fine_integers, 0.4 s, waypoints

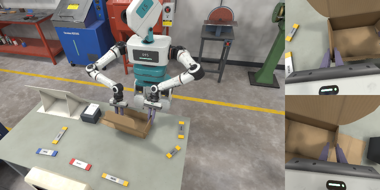R 512 -119 844, 28 1 -96, 0 -100 -1, 26. L 487 118 845, 51 -5 -86, -10 -100 0, 15. Base. Camera 1276 380 1869, -70 -27 -67, -30 95 -7
51172,-11895,84449,-31050,80,-4375,2636,48669,11764,84524,30012,-1445,8254,1550,0,0,0

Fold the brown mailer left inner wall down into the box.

51947,-8500,91306,-30412,295,-3948,2236,48588,11854,84484,30047,-1417,8307,1143,-2,-2,1
